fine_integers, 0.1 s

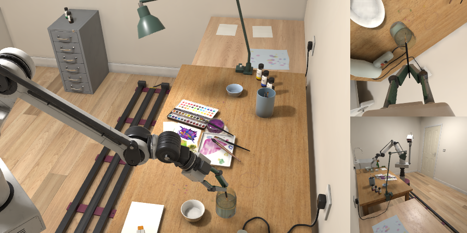R 639 -601 919, 50 -46 -73, 86 35 38, 4. Base. Camera 5 -1179 1883, 49 62 -61, 76 -65 -5
63877,-60150,91891,14701,18912,-690,370,0,0,0

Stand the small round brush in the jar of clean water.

63877,-60150,90991,14701,18912,-690,4270,9,6,-1
